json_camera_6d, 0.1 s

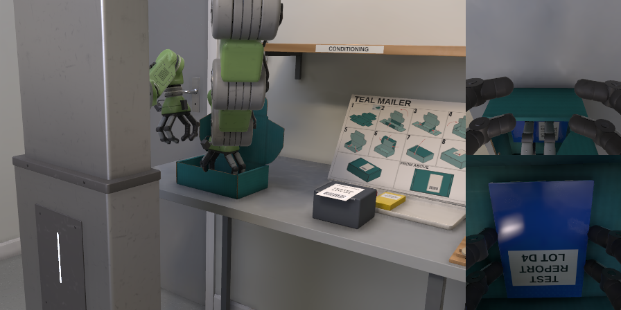R -31 77 1442, -2 97 22, -79 -15 59, 82, tips 19 -49 146, 18 48 146, -18 48 146, -18 -49 146. L -169 -39 1537, 12 99 10, 63 -16 76, 49, tips 18 33 131, 18 -33 131, -18 -32 131, -18 32 132. Base. Camera 1211, 2 -98 -22
{"right": {"position": [-0.031, 0.077, 1.442], "rotation": [-0.611, 0.163, -0.774, -0.791, -0.151, 0.593], "gripper": 0.082, "thumb": [0.019, -0.049, 0.146], "index": [0.018, 0.048, 0.146], "middle": [-0.018, 0.048, 0.146], "ring": [-0.018, -0.049, 0.146]}, "left": {"position": [-0.169, -0.039, 1.537], "rotation": [-0.767, 0.029, 0.641, 0.629, -0.160, 0.761], "gripper": 0.049, "thumb": [0.018, 0.033, 0.131], "index": [0.018, -0.033, 0.131], "middle": [-0.018, -0.032, 0.131], "ring": [-0.018, 0.032, 0.132]}, "base": [0.000, 0.000, 0.000]}

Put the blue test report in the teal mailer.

{"right": {"position": [-0.030, 0.078, 1.441], "rotation": [-0.611, 0.159, -0.775, -0.791, -0.147, 0.594], "gripper": 0.084, "thumb": [0.019, -0.051, 0.146], "index": [0.018, 0.050, 0.146], "middle": [-0.018, 0.050, 0.146], "ring": [-0.018, -0.051, 0.146]}, "left": {"position": [-0.169, -0.039, 1.537], "rotation": [-0.767, 0.029, 0.641, 0.629, -0.160, 0.761], "gripper": 0.049, "thumb": [0.018, 0.033, 0.131], "index": [0.018, -0.033, 0.131], "middle": [-0.018, -0.032, 0.131], "ring": [-0.018, 0.031, 0.132]}, "base": [0.000, 0.000, 0.000]}
